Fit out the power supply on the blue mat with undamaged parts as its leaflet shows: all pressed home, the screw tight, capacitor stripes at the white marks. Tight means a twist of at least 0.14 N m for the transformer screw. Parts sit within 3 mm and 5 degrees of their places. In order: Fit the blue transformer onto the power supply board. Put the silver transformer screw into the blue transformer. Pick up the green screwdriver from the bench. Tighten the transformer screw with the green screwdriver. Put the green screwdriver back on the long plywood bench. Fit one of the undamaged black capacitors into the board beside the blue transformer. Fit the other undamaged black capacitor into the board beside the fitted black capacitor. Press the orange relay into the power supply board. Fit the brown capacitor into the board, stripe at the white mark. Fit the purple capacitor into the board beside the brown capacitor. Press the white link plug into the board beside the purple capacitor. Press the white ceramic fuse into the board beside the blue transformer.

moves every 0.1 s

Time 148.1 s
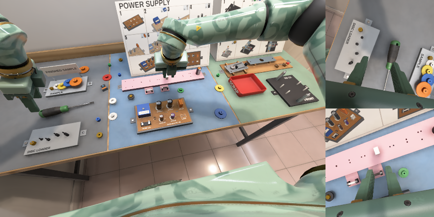C557 R507597359498594535599498512024e577527322 L398583312466593489465499594046e382503261 E488558

R496511541501489501500
R498517526501493501500
R499518511
R499512503501499500500
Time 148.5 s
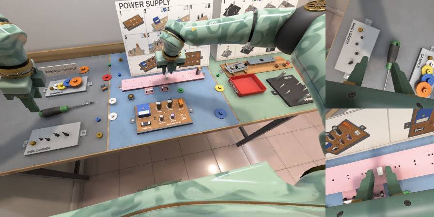C557 R507603369494594535598498521024e575533322 L398583312466593489465499594046e382503261 E488558

hold
R500500499500500500500
hold
hold
R500508499
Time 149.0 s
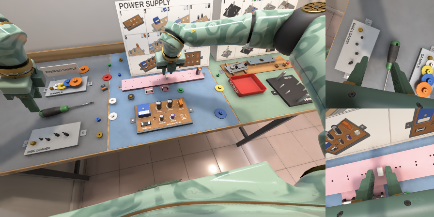C557 R507604369494594535598498521024e575533322 L398583312466593489465499594046e382503261 E488558

R500515499
R500515499
R500511499
R500506499
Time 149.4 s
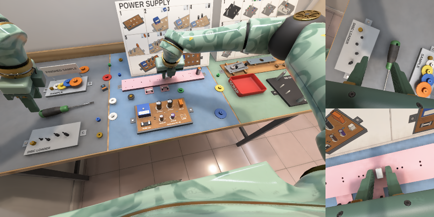C557 R507610368494594535598498521024e574537322 L398583312466593489465499594046e382503261 E488558

hold
R500500500
R500500500501500500476
hold
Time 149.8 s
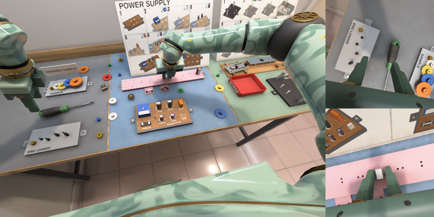C557 R506610369494593535598498521011e574537323 L398583312466593489465499594046e382503261 E488558

hold
hold
R500498499
R500489499
R501479498500499500500e503485500
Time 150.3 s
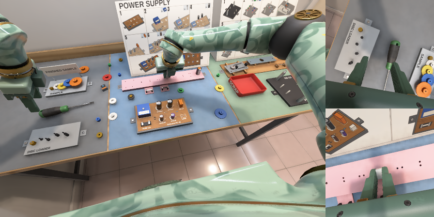C557 R506607368494593536598498521011e574536322 L398583312466593489465499594046e382503261 E488558

R502472494500496500500e509479498
R504470488500492500500
R505476481499487500500
R507484477499484500500
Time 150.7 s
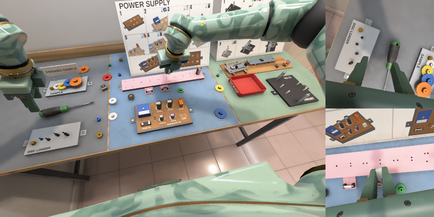C557 R508597362489593534593498536011e580528321 L398583312466593489465499594046e382503261 E488558

R507492476500483500500
R507496476500482500500
R507499477499482500500
R506499478499482501500
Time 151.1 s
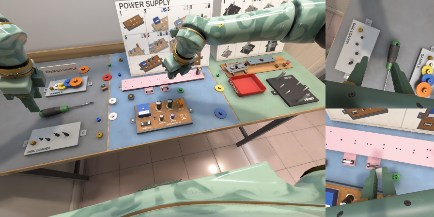C557 R511595352480594529580498559011e589527318 L398583312466593489465499594046e382503261 E488558

R506500479500483500500
R506500479500483500500
R506499480499482500500
R506499480499482500500
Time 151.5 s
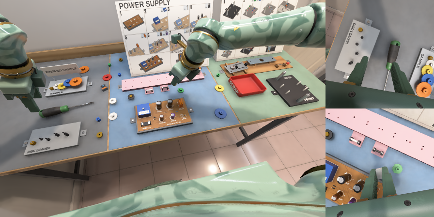C557 R514595343473594522562499579011e597527315 L398583312466593489465499594046e382503261 E488558

R505500480500483500500
R505500480500483500500
R506499480500482500500
R506499480500482500500
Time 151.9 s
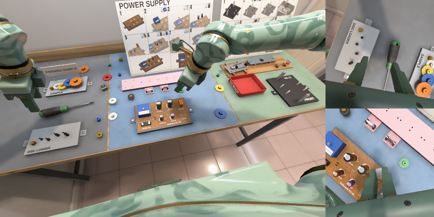C557 R516595334468594514538499592011e602527311 L398583312466593489465499594046e382503261 E488558

R506499479499483500500e508497494
R506500479499483500500e508496494
R506500479500482500500
R506500477500482500500
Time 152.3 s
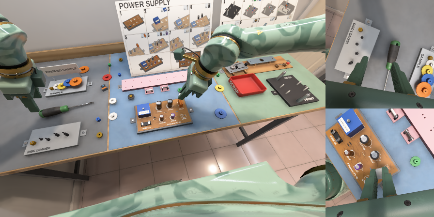C557 R519595325466594505512499599011e606526308 L398583312466593489465499594046e382503261 E488558

R507502476499483500500
R507506477499483499500
R506513480500483499500
R504518484500485500500
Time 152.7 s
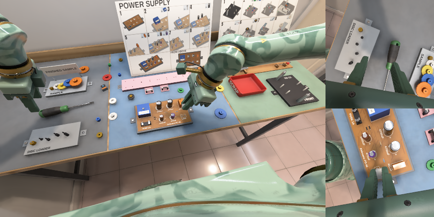C557 R521599316467594495487500599011e609527307 L398583312466593489465499594046e382503261 E488558

R503520490500490500500
R501519496500495500500
R500511499500498500500
hold
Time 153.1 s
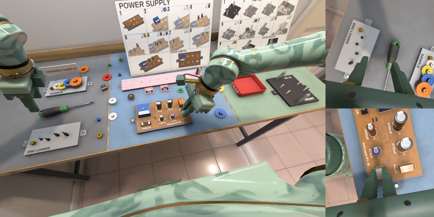C557 R522605314467594493479500598011e608531307 L398583312466593489465499594046e382503261 E488558

hold
R500500499
R500502499
R500504499
R500505500
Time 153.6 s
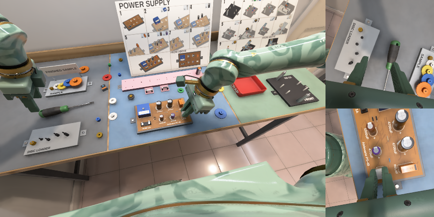C557 R522607314467594493479500598011e608531308 L398583312466593489465499594046e382503261 E488558

R500505500
R499504499
R498503499
R498503499
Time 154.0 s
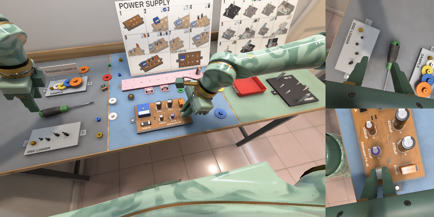C557 R521608314467594493479500598011e607532308 L398583312466593489465499594046e382503261 E488558

R501504499
R503505500
R504506500
R504507500
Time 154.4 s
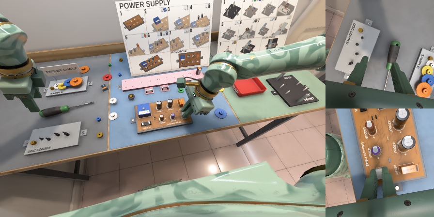C557 R522608314466594493479500598011e609533308 L398583312466593489465499594046e383503261 E488558

R502508500
R500509500
R500511500
R500512500
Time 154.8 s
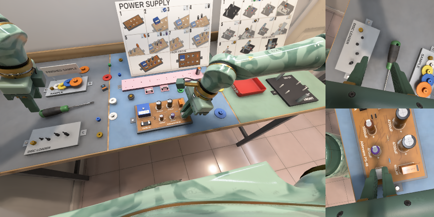C557 R522610314466594493479500598011e608533308 L398583312466593489465499594046e382503262 E488558

R500512500
R500500500500500500500
hold
hold
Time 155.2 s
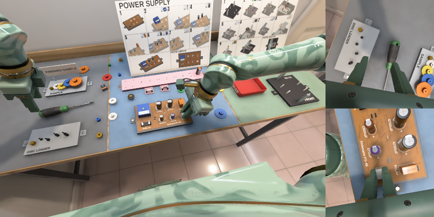C557 R522609314466594493479500598011e608533308 L398583311466593489465499594046e382503261 E488558

R500500500500500500500
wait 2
R500499500
hold
R500498499
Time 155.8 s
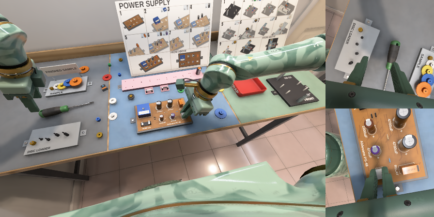C557 R522609314467594493479500598011e608533308 L398583312466593489465499594046e382503261 E488558

hold
hold
L500500499
R500499499
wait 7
R500499499500500500510
R500499499500500500509
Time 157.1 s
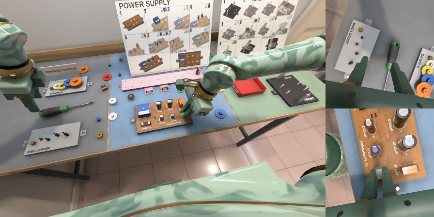C557 R522609314467594493479500598011e608533308 L398583311466593489465499594046e382503261 E488558

hold
R500500500
hold
R500491500
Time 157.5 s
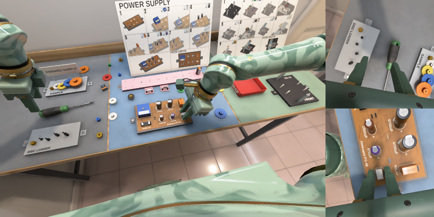C557 R522609314467594493479500598020e608533308 L398583311466593489465499594046e382503261 E488558

R500477499
R493470506500500501500
R481471517499500502500
R471480526498500504500
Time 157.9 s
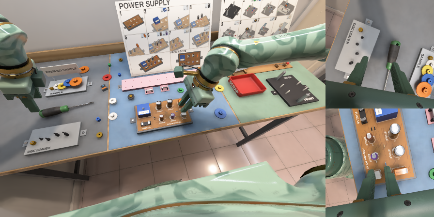C557 R518598318465593492479500598020e606529309 L398583312466593489465499594046e382503261 E488558

R464491531499500506500
R462497534499500508500
R462499534499500508500
R462500534499500508500
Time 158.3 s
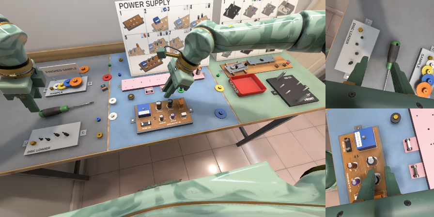C557 R502596332457589490478501598020e594531316 L398583312466593489465499594046e382503261 E488558

R461500535499500508500
R465506532499500507500
R471516526500501506500
R481522518500501505500
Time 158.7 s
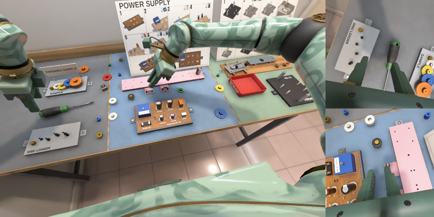C557 R486599345448585488478501598020e580539321 L398583311466593489465499594046e383503261 E488558

R491523509
R498517503
hold
hold
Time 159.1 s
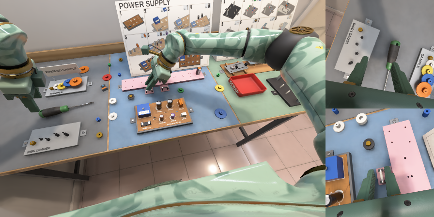C557 R484606348446583488478500598020e576544321 L398583311466593489465499594046e382503261 E488558

R500501499501500501497
R500506499
R501511500500501501500
R500512500
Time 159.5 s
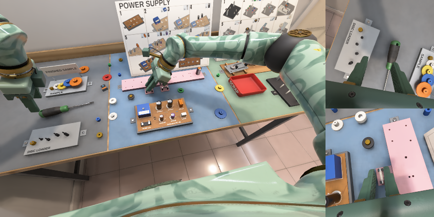C557 R484609348445583489479499598017e577545321 L398583312466593489465499594046e382503261 E488558

R500509500
R500505499e499499500
hold
hold
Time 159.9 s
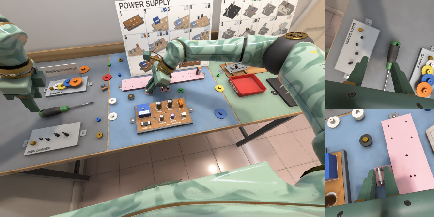C557 R484612348445583489479499598017e576546321 L398583312466593489465499594046e382503261 E488558

R501499499500500500483
hold
hold
hold
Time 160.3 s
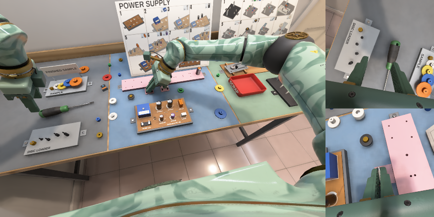C557 R484612348445583489479499598005e577546321 L398583312466593489465499594046e382503261 E488558

R500498500
R500489499
R500479496
R500471486
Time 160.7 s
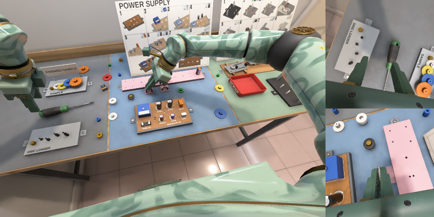C557 R484605346445583489479499598005e578544321 L398583312466593489465499594046e382503261 E488558

R500469473
R499479459
R499492450
R500498446499499500500
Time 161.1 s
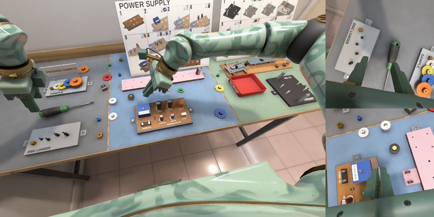C557 R484598328444582489479499598005e583537320 L398583312466593489465499594046e382503261 E488558

R500500445
R500503448
R499507454499500499500
R499514468
